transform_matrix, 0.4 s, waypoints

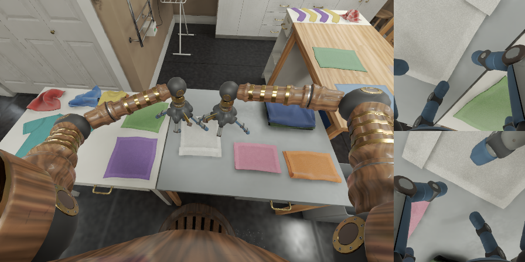R 611 -86 905, 1 -1 -100, 98 -20 1, 60, tips 0 -40 179, 143 0 160, 0 39 179, -146 0 157. L 614 137 905, 0 1 -100, -98 20 0, 60, tips 0 40 179, 145 0 159, 0 -40 179, -146 0 157. Base. Head 5 58. Camera 107 6 1672, 52 5 -85, 9 -100 0
right matrix: 0.196 0.981 0.011 0.611 0.981 -0.196 -0.005 -0.086 -0.003 0.012 -1.000 0.905; gripper: 0.060; thumb: 0.000 -0.040 0.179; index: 0.143 0.000 0.160; middle: 0.000 0.039 0.179; ring: -0.146 0.000 0.157
left matrix: -0.197 -0.980 0.003 0.614 -0.980 0.197 0.009 0.137 -0.010 -0.001 -1.000 0.905; gripper: 0.060; thumb: 0.000 0.040 0.179; index: 0.145 0.000 0.159; middle: 0.000 -0.040 0.179; ring: -0.146 0.000 0.157
base: 0.000 0.000 0.000
head: 0.087 1.013

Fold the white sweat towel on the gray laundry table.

right matrix: 0.155 0.988 -0.002 0.599 0.988 -0.155 -0.002 -0.078 -0.002 -0.002 -1.000 0.851; thumb: 0.000 -0.039 0.179; index: 0.147 0.000 0.157; middle: 0.000 0.040 0.179
left matrix: -0.158 -0.987 0.002 0.586 -0.987 0.158 0.002 0.132 -0.003 -0.001 -1.000 0.853; index: 0.146 0.000 0.158
base: 0.000 0.000 0.001
head: 0.085 1.013
